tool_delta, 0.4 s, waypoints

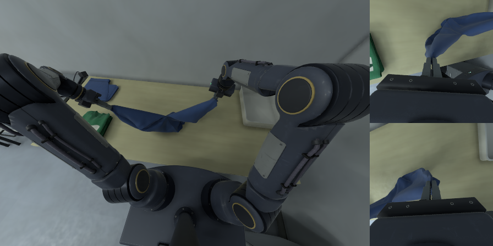R 173 504 487, -5 95 31, 95 14 -27, 3. L -391 492 402, 44 89 15, 88 -38 -29, 4. Base. Head 8 58. Camera 818, 0 85 53, 100 0 0

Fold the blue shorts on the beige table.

R498534434506500494497 L527544463500503501499 B500499500 E495498
